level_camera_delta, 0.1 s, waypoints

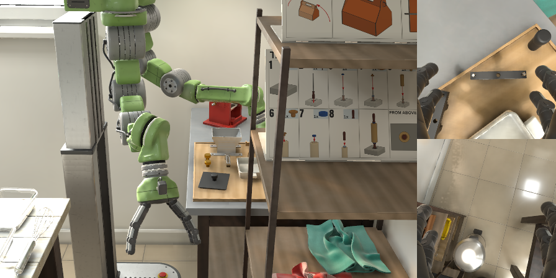R -92 655 918, 13 87 -48, -96 -2 -29, 126, tips 18 -74 147, 18 74 147, -18 74 147, -18 -74 147. L 275 777 1626, 45 85 -28, -57 3 -82, 117, tips 18 66 147, 18 -66 147, -18 -67 147, -18 66 147. Base. Camera 869, 1 40 92, 100 -2 0

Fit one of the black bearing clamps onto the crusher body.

R500500501500500500500i500500500m500500500r500500500 L495508476498495502501t500500500i500501500m500500500r500499500 B500500500
